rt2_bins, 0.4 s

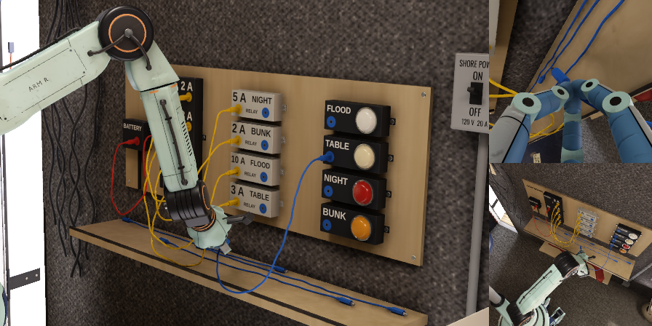R 557 39 88, 63 55 -55, -57 -16 -81, 0, tips 0 -3 148, 6 4 148, -4 5 148. Base. Camera -320 -1475 583, 52 84 -18, 85 -52 2

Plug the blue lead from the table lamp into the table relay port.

0 135 126 167 163 151 74 125 128 128 128 128 128 128 128 128 128 128 128 128
